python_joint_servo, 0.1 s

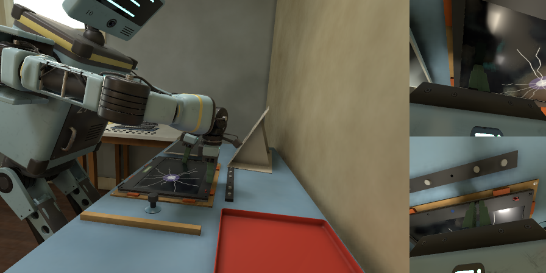R joints 105 15 -92 74 81 -82 60, 557 -58 28, -1 0 -100, 1 -100 0, 9. L joints 92 32 -81 101 83 -95 68, 425 132 24, -25 0 -97, 0 -100 0, 0. Torso joints 408. Base. Camera 625 -767 311, -13 97 -19, 99 14 5
right.servo_j([1.825, 0.256, -1.614, 1.299, 1.407, -1.430, 1.048])
right.gripper.move(0.009)
left.servo_j([1.614, 0.565, -1.418, 1.770, 1.448, -1.662, 1.193])
left.gripper.move(0.000)
torso.move(0.408)
base.move(0.000, 0.000, 0.000)

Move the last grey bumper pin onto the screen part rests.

right.servo_j([1.830, 0.256, -1.611, 1.297, 1.411, -1.436, 1.044])
right.gripper.move(0.000)
left.servo_j([1.599, 0.562, -1.429, 1.755, 1.435, -1.646, 1.184])
